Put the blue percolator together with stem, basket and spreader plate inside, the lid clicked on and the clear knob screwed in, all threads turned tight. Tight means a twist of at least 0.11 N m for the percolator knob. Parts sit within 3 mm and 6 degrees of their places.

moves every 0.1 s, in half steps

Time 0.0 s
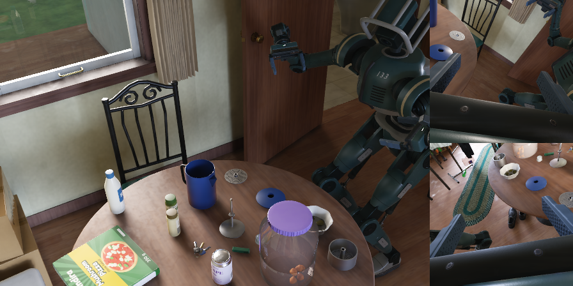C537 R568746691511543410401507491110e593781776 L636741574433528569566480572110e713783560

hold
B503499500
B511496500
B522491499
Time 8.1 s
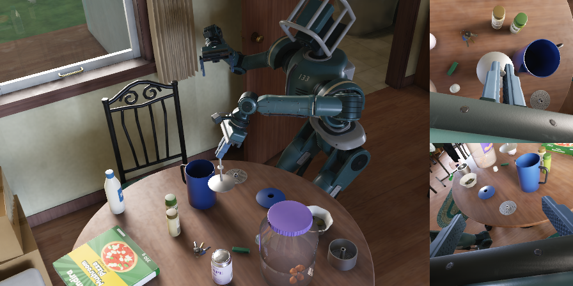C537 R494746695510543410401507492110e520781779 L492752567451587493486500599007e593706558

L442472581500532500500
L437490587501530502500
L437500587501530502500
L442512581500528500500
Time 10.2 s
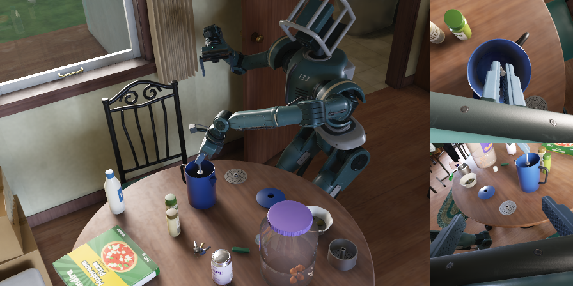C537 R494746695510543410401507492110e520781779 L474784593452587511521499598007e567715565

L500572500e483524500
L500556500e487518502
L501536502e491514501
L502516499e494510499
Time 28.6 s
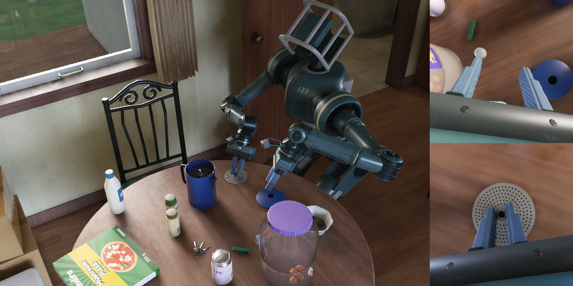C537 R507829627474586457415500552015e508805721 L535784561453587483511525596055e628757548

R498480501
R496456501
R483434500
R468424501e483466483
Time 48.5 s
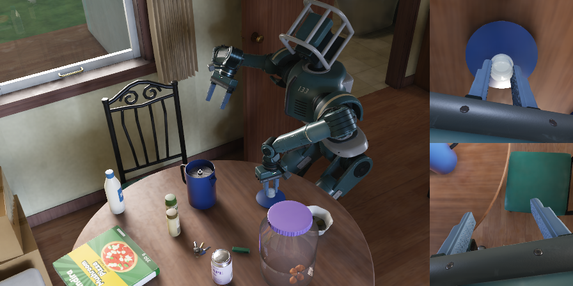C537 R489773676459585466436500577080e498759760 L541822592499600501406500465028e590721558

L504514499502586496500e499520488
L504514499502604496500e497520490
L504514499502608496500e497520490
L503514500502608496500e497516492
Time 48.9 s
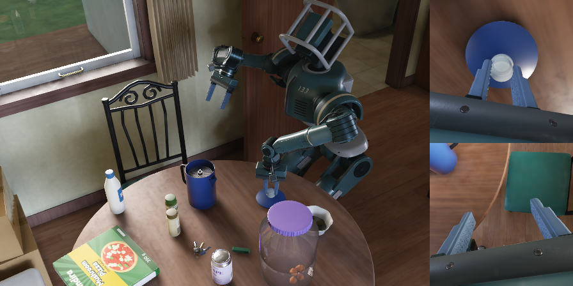C537 R489773676459585466436500577080e498759760 L541822592499600500406499535028e591724556

L503514500502608496500e495518493
L503512500502608496500e492510499
L503512500502610496500e488504501
L501512502502610496500e489510498
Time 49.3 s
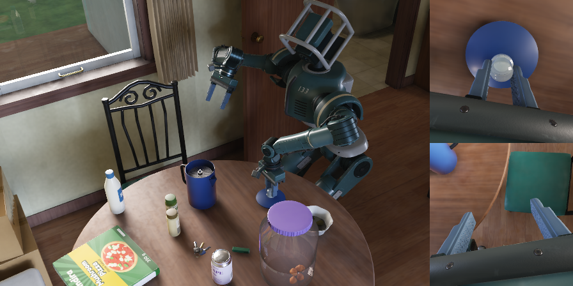C537 R489773676459585466436500577080e498759760 L542822591500600500461500592028e592726555

L501512502502610496500
L501512502502610496500
L501512502502610496500
L501512504505610497500
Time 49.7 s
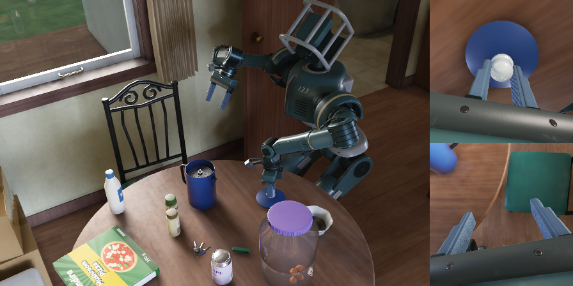C537 R489773676459585466436500577080e498759760 L542822591500600499542501591028e592728554

L501512504505608497500
L502512503505610497500
L502512503505610497500e498516494
L502510503504610495500e498518494
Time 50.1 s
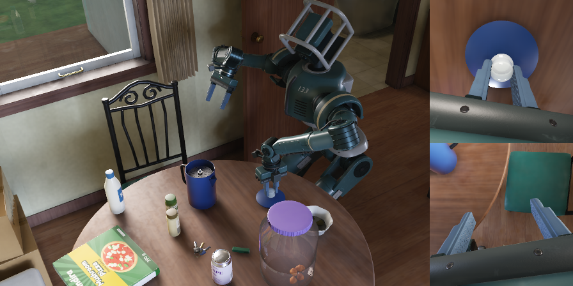C537 R489773676459585466436500577080e498759760 L541822591499600499595501531028e593730553

L502510503504608495500
L504510502504608495500
L504510502504610495500
L506510501504610495500
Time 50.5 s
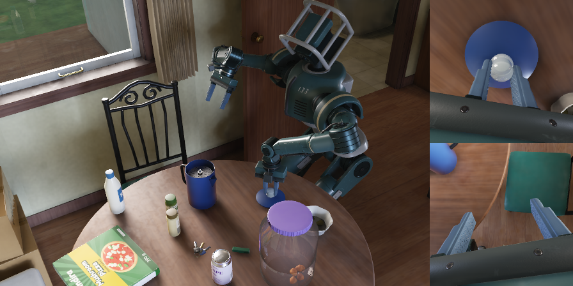C537 R488773676459585466436500577080e498759760 L541822591499600499588501453028e593732552

L506510501504610495500
L506510501503608493500
L507510500502604496500
L507510500502564496500
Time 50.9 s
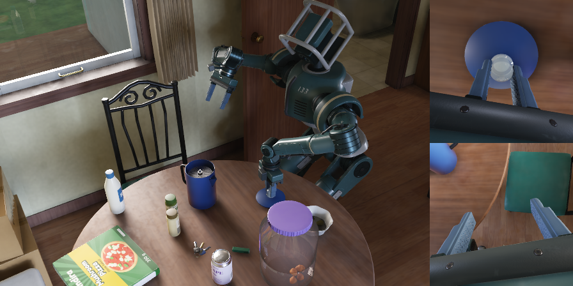C537 R488773676459585466436500577080e498759760 L541822592499600500527500404028e594733552

L507510500499524496500
hold
hold
L507504500
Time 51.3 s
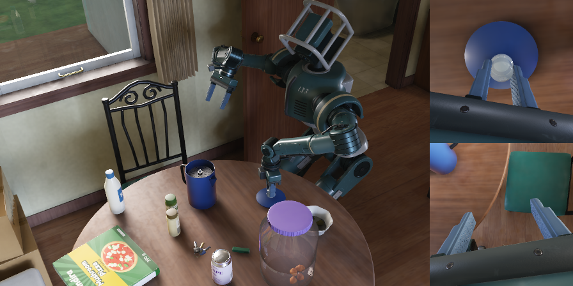C537 R489773676459585466436500577080e498759760 L541822592499600500517500401028e594733552

L507498500500496497500e503504498
L502490499500480497500e503502498
L499482498499458498500
L498476501498434501500
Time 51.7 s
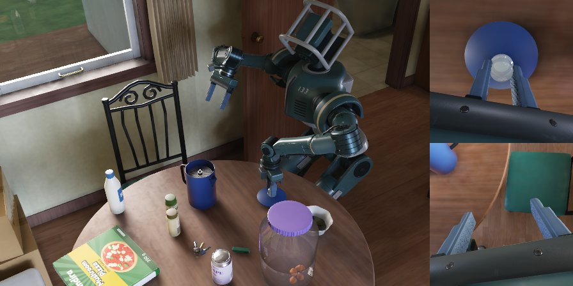C537 R488773676459585466436500577080e498759760 L542820591501600500533500406028e594732552

L500474500498414501500
L498470497497406500500
L494468495497404500500e508486504
L493468493498406501500e511488505
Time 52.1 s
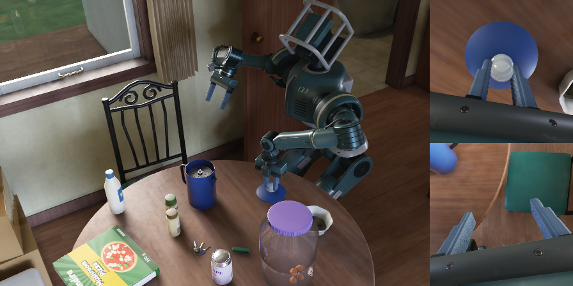C537 R488773676459585466436500577080e498759760 L541814591501600499585499448028e596729553

L491466491498404501500e510482507
L487466489498404501500
L485468486498404501500
L484468484498402501500
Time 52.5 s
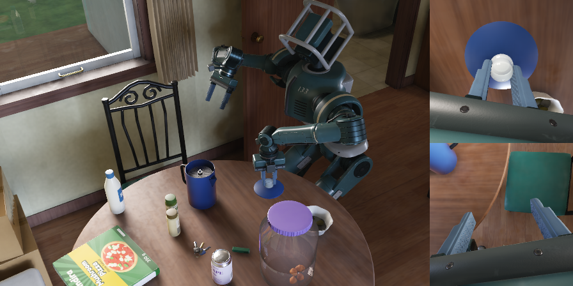C537 R488773676459585466436500577080e498759760 L539807589501600500598499518028e598724555

L485468486498404501500
L485470486497406500500
L485470486497406500500e499478513
L484468484498404501500
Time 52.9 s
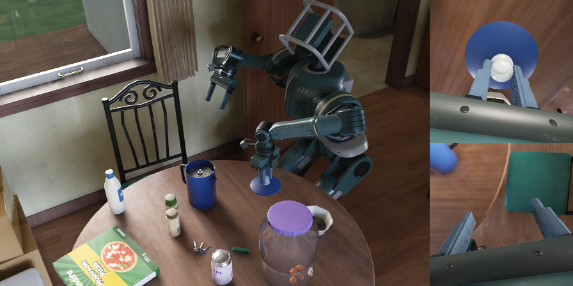C537 R488773676459585466436500577080e498759760 L535800585501600499561500579028e598719558

L484468484498404501500
L484468484498402501500
L485470486498404501500e500476517
L485470486498406501500e499492506
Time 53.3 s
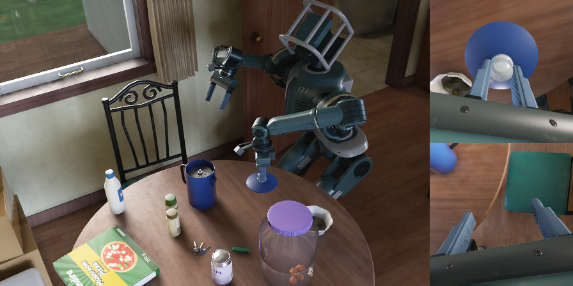C537 R488773676459585466436500577080e498759760 L532793582501600500492500600028e598713562

L485470486500406500500e498494504
L485468486500404500500e498496504
L485468486497404500500e498500501
L485470486497406500500e497498502
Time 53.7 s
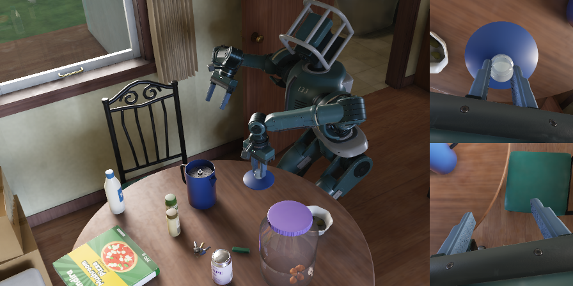C537 R488773676459585466436500577080e498759760 L529786579501600500428500569028e598712562

L485472486500404500500e498496504
L486474488498404501500e496494505
L489476488498404501500e497500500
L491480491500404500500e497500500
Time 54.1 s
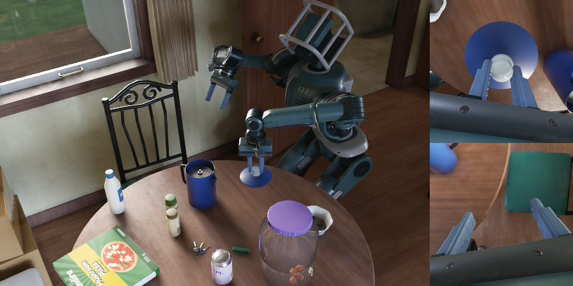C537 R488773676459585466436500577080e498759760 L526781576500600500400500504028e597712563

L491484491500406500500e496502501
L491486494500418500500e496494505
L494488495500434500500e498496504
L498490497500458500500e499502498
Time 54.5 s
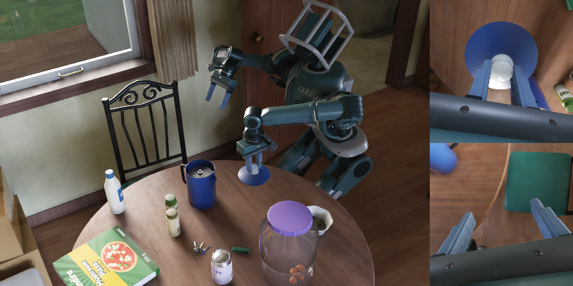C537 R488773676459585466436500577080e498759760 L524777574500600501417500444028e597711564

L498494497500478500500e499508496
hold
L500500500500498500500
hold
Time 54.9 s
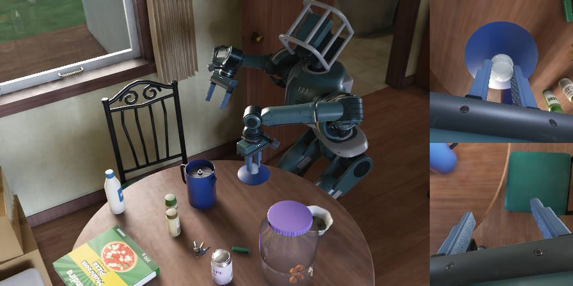C537 R488773676459585466436500577080e498759760 L524777574499600501423500436028e597712563

hold
B499500499
B499500491
B500500475
B501500458
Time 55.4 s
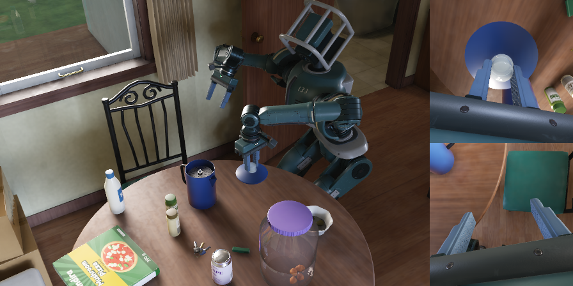C537 R489773679458585468438500579080e501759763 L521777577499600501421500439028e593712563

B500500445
B500500438
B500500436
B500500439
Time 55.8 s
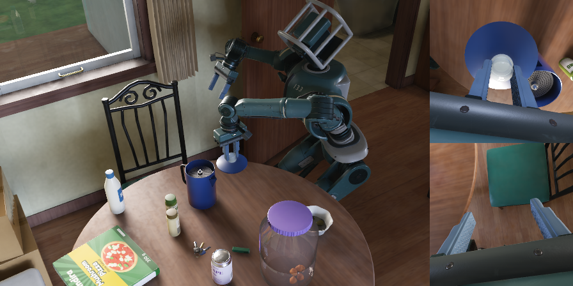C537 R490773700453585476454500589080e518759780 L503777593500600501411500454028e572712567

B500500447
B500500460
B500500476
hold
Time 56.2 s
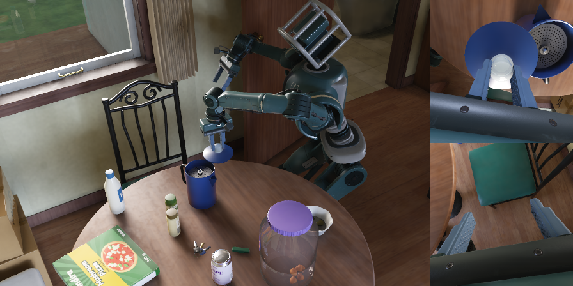C537 R493773714450585482465500594080e531760790 L492777607500600501406500466028e557712572

hold
B500500500
hold
hold
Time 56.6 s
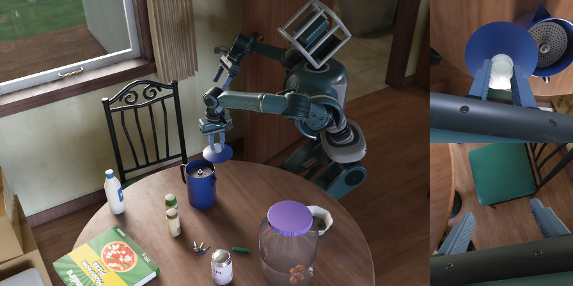C537 R493773714450585482466500594080e531760790 L492777607500600501406500466028e557712572

hold
L485500489
L468502479
L452502468498500501500
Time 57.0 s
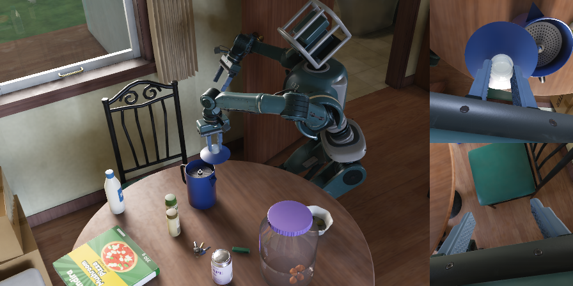C537 R493773714450585482466500594080e531759790 L490777605500600501406500466028e555713572

L443502462
L442504460e461526504
L450508465498500501500e464532498
L468518476e477522499
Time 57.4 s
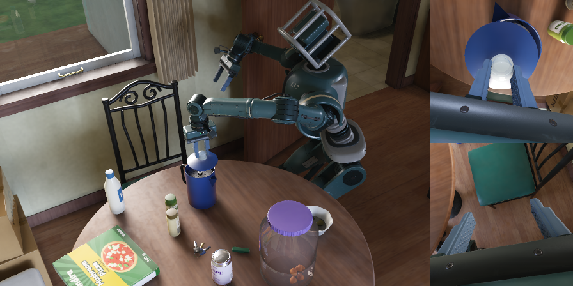C537 R493773714450585482466500594080e531759790 L477778596500600500406500466028e547717574

L486524490
L496524498498500501500
L502520499
L502514499
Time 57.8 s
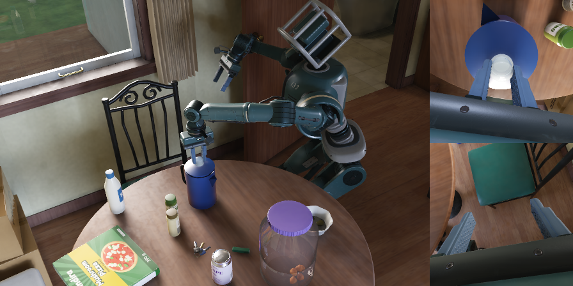C537 R493773714450585482466500594080e531759790 L475783595499600499406499466028e546719573

L502512499
L501508502
L501504502
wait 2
L500504500499500498518
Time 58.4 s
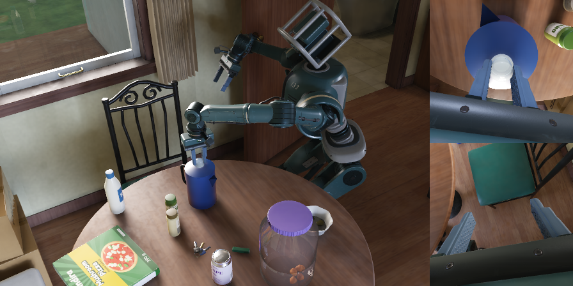C537 R493773714450585482466500594080e531759790 L475784594499600499406498466028e546720573

hold
hold
hold
L501500502
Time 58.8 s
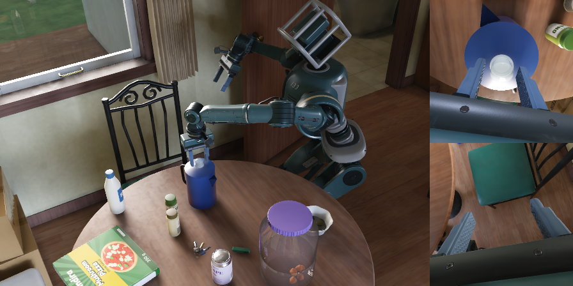C537 R493773714450585482466500594080e531759790 L475785594499600499406499466046e545720573

hold
L500506500
L500514497
L502522496502500499500
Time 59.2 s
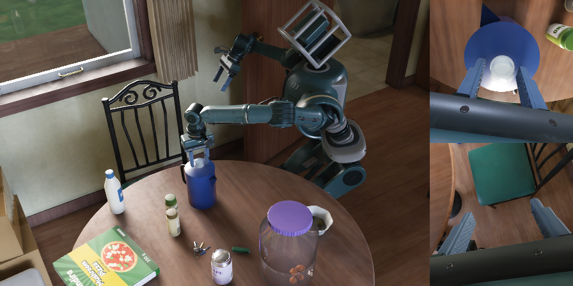C537 R493773714450585482466500594080e531759790 L475786594499600499406499466046e545720573

L505522497500500497500
L507524495499500496500
L511530495500500493500
L511532495
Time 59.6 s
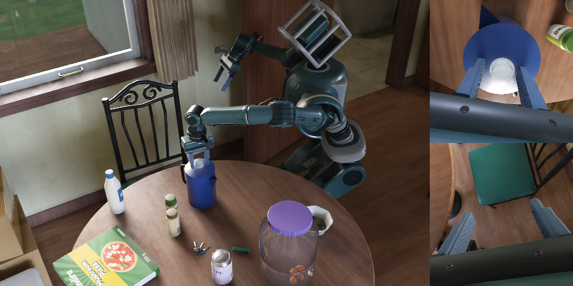C537 R494773714450585482466500594080e531759790 L475787594499600499406499466046e545720573

hold
L508524494
L505510497501500494500
L502496499500500497500
L500484500500500500500
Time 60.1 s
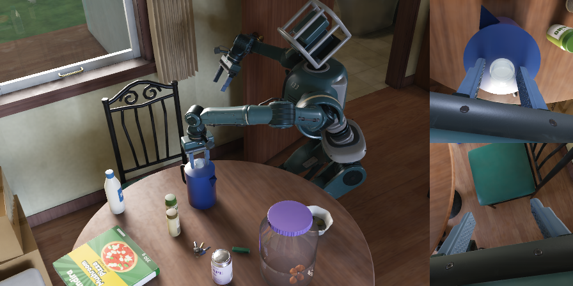C537 R493773714450585482466500594080e531760790 L475787594500600499406499466046e545720573

L498480504
L498488504
hold
hold
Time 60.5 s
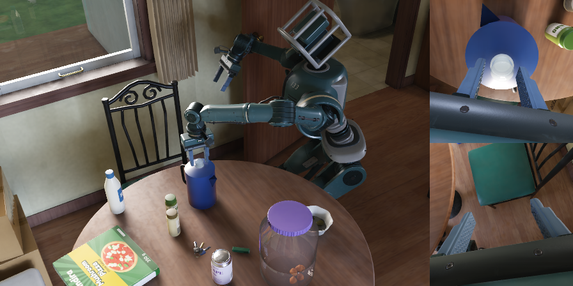C537 R493773714450585482466500594080e531759790 L475785594499600499406499466046e546719574

L500500500500500500460
L500500500500500500460
L500500500500500500460
L500500500500500500465
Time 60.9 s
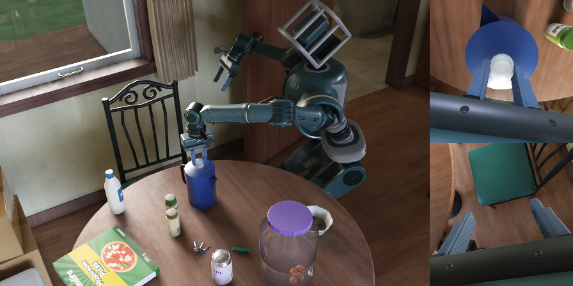C537 R493773714450585482466500594080e531759790 L475784594499600499406499466029e545719574

hold
hold
L500498500e501506494
L500492500
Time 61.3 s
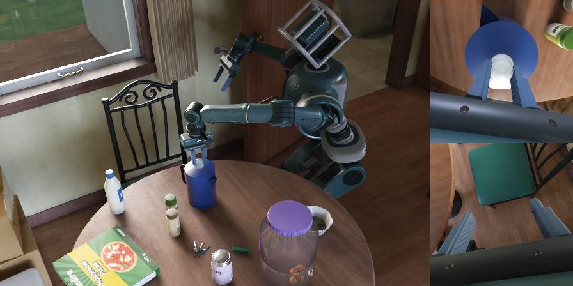C537 R493773714450585482466500594080e531759790 L475784594499600499406499466028e545720573

L500488500
hold
hold
hold
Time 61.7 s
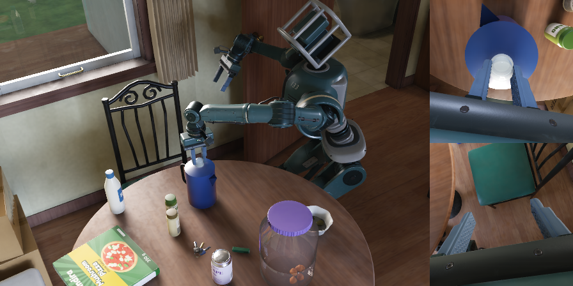C537 R493773714450585482466500594080e531759790 L475784594499600499406499466028e545720573

L502502499
L503508500
L503512500
L502514499500506497500
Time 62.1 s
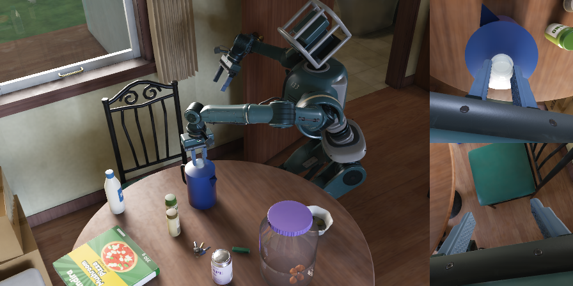C537 R494773714450585482466500594080e531759790 L475784594499600499406499467028e545720573

L502516499500544497500
L503516500500584497500
L503516500500602497500
L502516499500606497500e497526485
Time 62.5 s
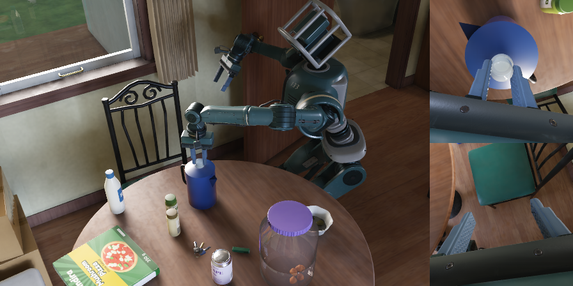C537 R494773714450585482466500594080e531759790 L475784594499600499404499527028e545722572

L502516499500604497500e495526486
L502516499502604496500e496522491
L502516499502606496500e494520492
L501516502500608497500e494518492
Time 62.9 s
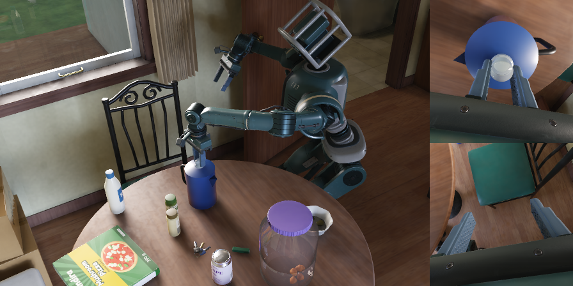C537 R494773714450585482466500594080e531760790 L475784594499600499451500587028e545726569

L501516502500606497500e491518494
L500516500501606494500e494518495
L500516500502606496500e494518495
L503516500502604496500e497516495
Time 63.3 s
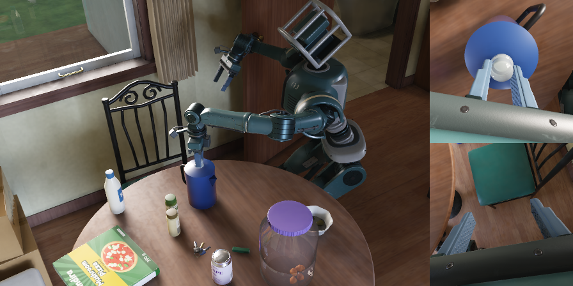C537 R494773714450585482466500594080e531759790 L475784594499600499528501596028e545729568

L501516502500604497500e495516496
L501516502500606497500e497504500
L501516502502608496500e497500502
L501516502502608496500e496504501
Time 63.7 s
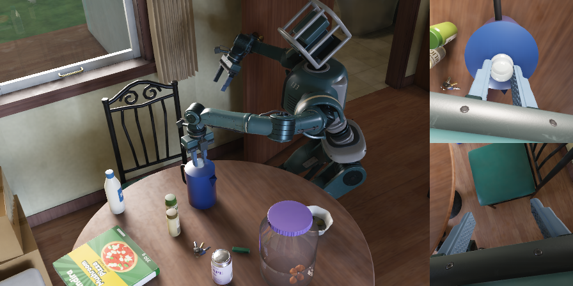C537 R494773714450585482466500594080e531760790 L475784594499600499588501547028e545729568

L501516502500604497500e495512496
L502516503500606497500e497504500
L501516502502608496500e498500501
L503516500502606496500e497506500
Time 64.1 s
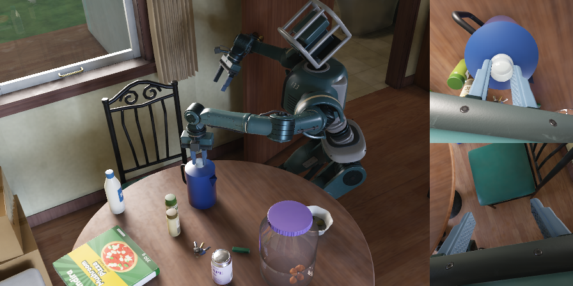C537 R494773714450585482466500594080e531759790 L475785594499600499596500471028e544729568

L504516502502606496500
L504514502500604497500e498500501
L504514502500590497500
L504514499499572496500
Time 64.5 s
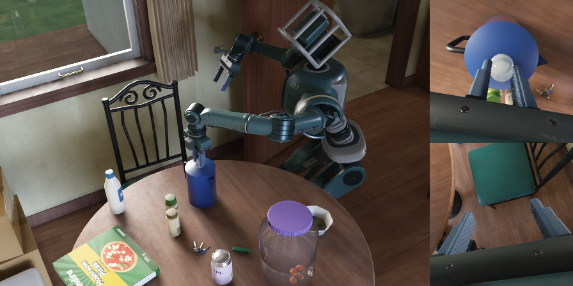C537 R493773714450585482466500594080e531760790 L475785595500600500554500416028e544729568

L504514495498552497500
L502514496499536498500
L502514496499522498500
L500514497499514498500
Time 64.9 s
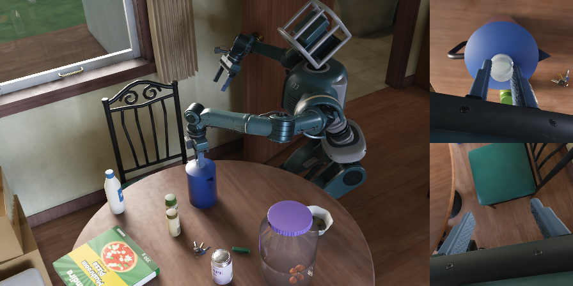C537 R494773714450585482466500594080e531760790 L475785594499600500533500406028e544730568

hold
hold
L500508497
L499504498498502501522
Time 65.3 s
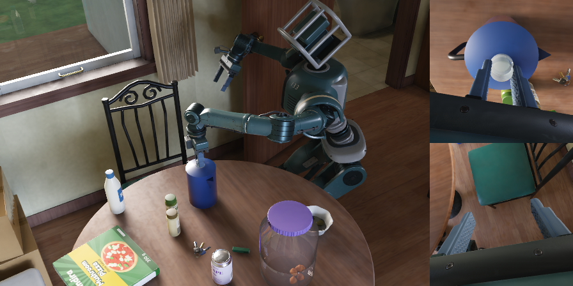C537 R493773714450585482466500594080e531760790 L475785594499600499531500405029e544730568

hold
L500502500
L500500500
L500498500
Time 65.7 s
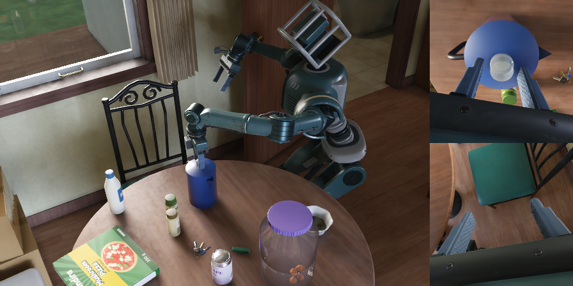C537 R493773714450585482466500594080e531760790 L475785594499600499531499405050e544730568

L500480500
L501460502
L507444503501498502500
L515440504501494504530
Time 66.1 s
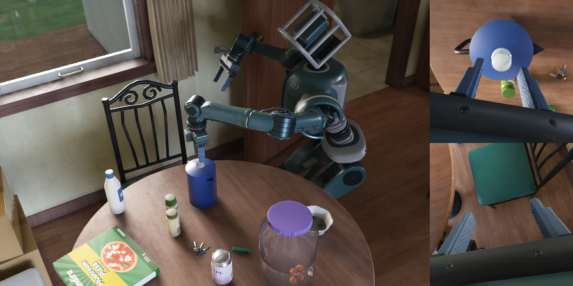C537 R493773714450585482466500594080e531760790 L476776595498600499532500405050e545727568

L533454508499486513500e538492478
L549472514498478518500e555504460
L557482514499474523500
L558484512499474523500
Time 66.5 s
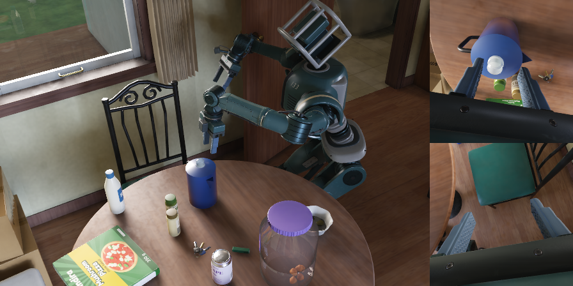C537 R493773714450585482466500594080e531759790 L487769598483598497547505412055e556727561

L558484512498474521500
L558484515498476521500
L555484515500476520500
L550486511500478517500
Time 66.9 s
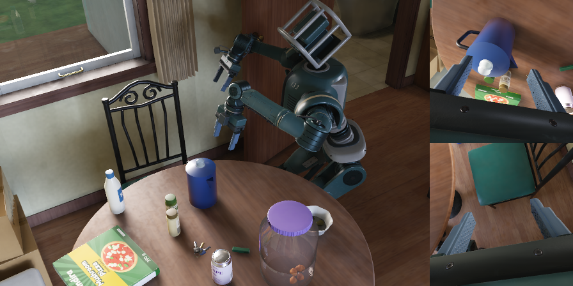C537 R493773714450585482466500594080e531759790 L499766601468594492561514422080e568730555

L537490508499484513500
L523494505499490508500
L511496502501496504500
hold
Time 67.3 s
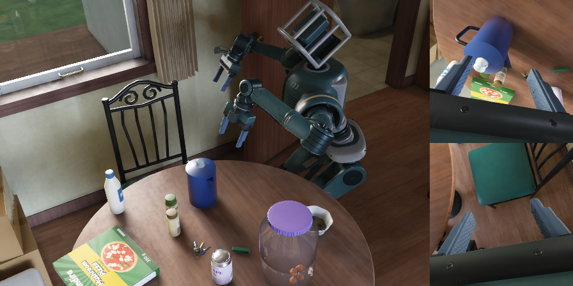C537 R493773714450585482466500594080e531759790 L504765602462592490564518426080e572732554

hold
hold
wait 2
L498500501
hold
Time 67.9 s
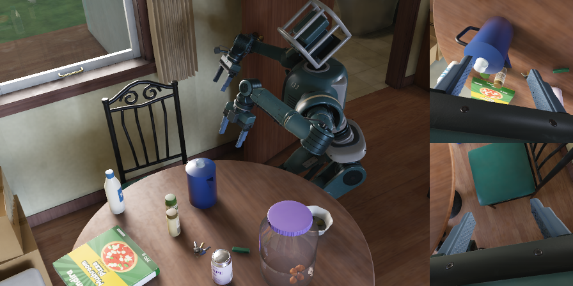C537 R493773714450585482466500594080e531759790 L504765602463592490564518426080e572732554

hold
hold
hold
hold
